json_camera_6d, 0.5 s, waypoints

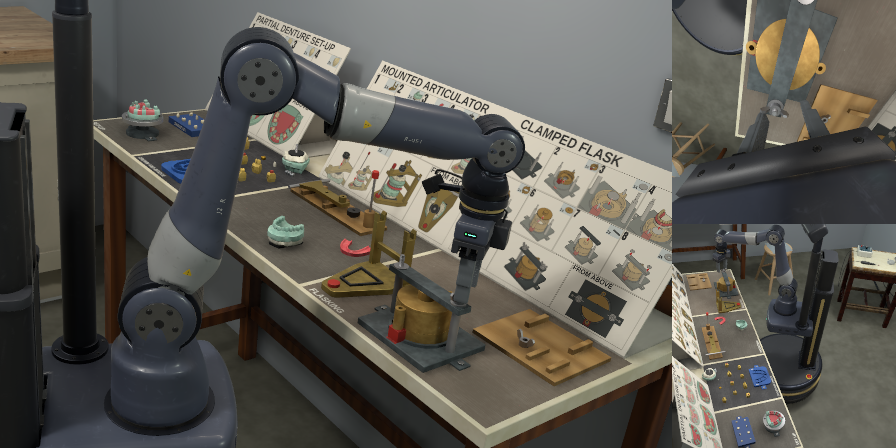R 194 92 1245, -11 91 41, 36 -35 86, 48. Base. Camera 690, 10 -91 -41
{"arm": {"position": [0.194, 0.092, 1.245], "rotation": [-0.927, -0.240, 0.289, 0.361, -0.349, 0.865], "gripper": 0.048}, "base": [0.000, 0.000, 0.000]}

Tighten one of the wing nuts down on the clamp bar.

{"arm": {"position": [0.169, 0.084, 1.257], "rotation": [-0.970, -0.189, 0.155, 0.218, -0.377, 0.900], "gripper": 0.049}, "base": [0.000, 0.000, 0.000]}
